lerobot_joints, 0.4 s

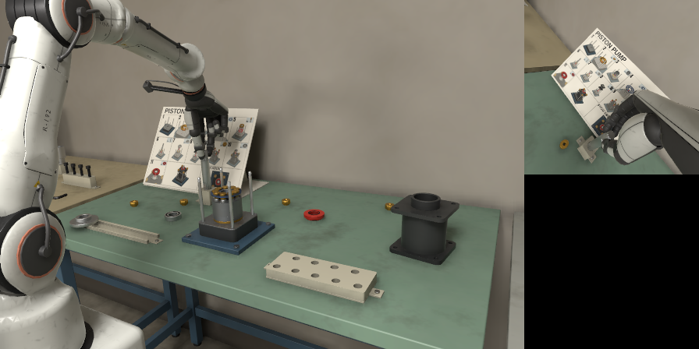R joints -12 21 87 -3 41 -23, 733 180 165, 0 0 -100, 94 33 0, 12, tips 21 50 176, 34 82 178, 9 83 178, -14 57 91, -30 56 82. Torso joints 406. Base. Camera -209 -585 432, 82 49 -28, 50 -86 -5
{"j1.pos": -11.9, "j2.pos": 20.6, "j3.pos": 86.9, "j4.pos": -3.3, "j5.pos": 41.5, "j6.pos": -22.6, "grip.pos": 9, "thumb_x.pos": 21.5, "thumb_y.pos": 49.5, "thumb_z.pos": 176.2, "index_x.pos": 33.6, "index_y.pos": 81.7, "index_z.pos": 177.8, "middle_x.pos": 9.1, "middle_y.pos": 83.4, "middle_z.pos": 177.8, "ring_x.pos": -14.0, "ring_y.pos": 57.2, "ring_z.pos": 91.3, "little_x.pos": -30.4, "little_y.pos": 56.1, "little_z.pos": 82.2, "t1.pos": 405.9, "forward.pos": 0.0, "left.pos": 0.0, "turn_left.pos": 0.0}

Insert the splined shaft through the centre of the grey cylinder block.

{"j1.pos": -11.9, "j2.pos": 19.7, "j3.pos": 84.1, "j4.pos": -5.2, "j5.pos": 45.8, "j6.pos": -22.9, "grip.pos": 0, "thumb_x.pos": 23.9, "thumb_y.pos": 74.9, "thumb_z.pos": 167.1, "index_x.pos": 31.5, "index_y.pos": 69.5, "index_z.pos": 173.7, "middle_x.pos": 8.4, "middle_y.pos": 69.2, "middle_z.pos": 172.0, "ring_x.pos": -14.0, "ring_y.pos": 57.9, "ring_z.pos": 85.2, "little_x.pos": -28.9, "little_y.pos": 57.4, "little_z.pos": 77.3, "t1.pos": 406.0, "forward.pos": 0.1, "left.pos": -0.1, "turn_left.pos": 0.0}
